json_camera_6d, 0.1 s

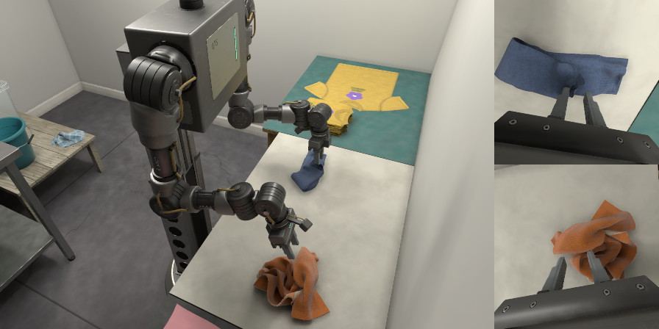R 136 250 1004, 36 75 55, -32 66 -68, 40. L 297 -24 1398, 11 78 62, 53 -57 63, 28. Base. Camera 1772, -3 -75 -67
{"right": {"position": [0.136, 0.250, 1.004], "rotation": [0.876, -0.065, -0.478, -0.323, 0.656, -0.682], "gripper": 0.040}, "left": {"position": [0.297, -0.024, 1.398], "rotation": [-0.843, -0.259, 0.472, 0.527, -0.575, 0.626], "gripper": 0.028}, "base": [0.000, 0.000, 0.000]}

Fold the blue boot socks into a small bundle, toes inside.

{"right": {"position": [0.135, 0.250, 1.003], "rotation": [0.876, -0.066, -0.478, -0.323, 0.656, -0.682], "gripper": 0.040}, "left": {"position": [0.306, -0.058, 1.415], "rotation": [-0.887, -0.201, 0.416, 0.442, -0.629, 0.639], "gripper": 0.046}, "base": [0.000, 0.000, 0.000]}
